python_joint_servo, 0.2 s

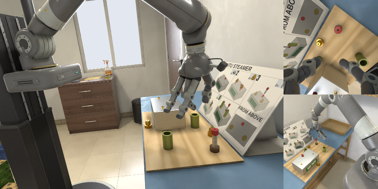R joints 5 50 -9 80 4 58 101, 715 -85 973, 7 12 -99, -76 -64 -13, 43, tips 0 -35 176, 30 124 157, 0 31 177, -30 124 157. Torso joints 859. Base. Camera 612 -682 1179, -16 95 -26, 98 14 -11
arm.servo_j([0.086, 0.865, -0.155, 1.404, 0.069, 1.006, 1.768])
arm.gripper.move(0.043)
arm.move_thumb(0.000, -0.035, 0.176)
arm.move_index(0.030, 0.124, 0.157)
arm.move_middle(0.000, 0.031, 0.177)
arm.move_ring(-0.030, 0.124, 0.157)
torso.move(0.859)
base.move(0.000, 0.000, 0.000)

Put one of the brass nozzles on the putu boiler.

arm.servo_j([-0.020, 0.977, -0.221, 1.305, 0.053, 0.972, 1.917])
arm.gripper.move(0.030)
arm.move_thumb(0.000, -0.027, 0.174)
arm.move_index(0.030, 0.123, 0.159)
arm.move_middle(0.000, 0.021, 0.175)
arm.move_ring(-0.030, 0.123, 0.159)
